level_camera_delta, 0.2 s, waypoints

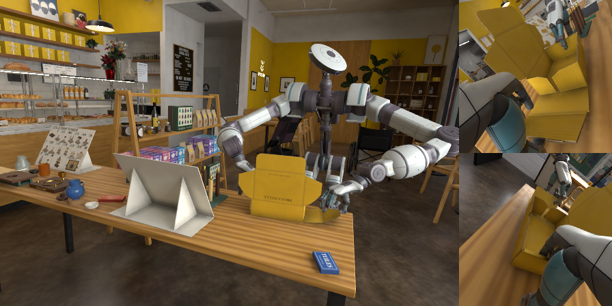R 117 469 1259, -9 100 1, 88 8 -47, 47, tips 21 12 153, 21 104 154, 8 54 93. L 470 487 1116, -23 97 -7, 93 24 28, 34, tips 23 -20 139, 23 -95 140, 9 -54 92. Base. Camera 530, 1 21 98, 100 -4 0

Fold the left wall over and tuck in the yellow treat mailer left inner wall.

R498526503507501504501t500499500i501498501m500502505 L481459508497521516499t500500500i500500499m500500500 B500500500
